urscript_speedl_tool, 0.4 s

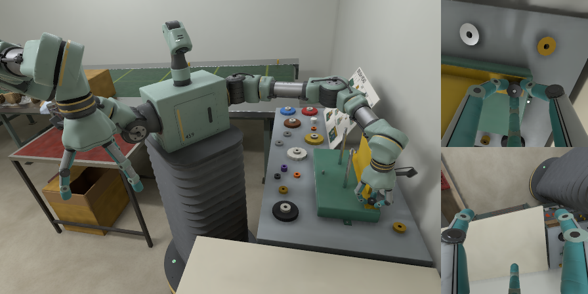R -270 332 437, 0 100 0, 84 0 55, 142, tips 0 -82 147, 71 41 147, -71 41 147. L 432 664 636, 6 100 8, 41 5 -91, 24, tips 0 20 147, 17 -10 147, -17 -10 147. Base. Camera 736, -5 54 84, 100 10 0

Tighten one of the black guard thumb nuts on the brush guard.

speedl(in_tool([0.000, 0.000, 0.000, 0.00, 0.00, 0.00]), a=5) # right
rq_move(0) # right
set_thumb([0.000, 0.000, 0.000]) # right
set_index([0.000, 0.000, 0.000]) # right
set_middle([0.000, 0.000, 0.000]) # right
speedl(in_tool([0.000, 0.001, 0.001, 0.01, 0.01, 0.68]), a=5) # left
rq_move(243) # left
set_thumb([0.000, -0.029, -0.014]) # left
set_index([-0.033, 0.018, -0.019]) # left
set_middle([0.033, 0.021, -0.020]) # left
set_base([0.000, 0.000, 0.000])
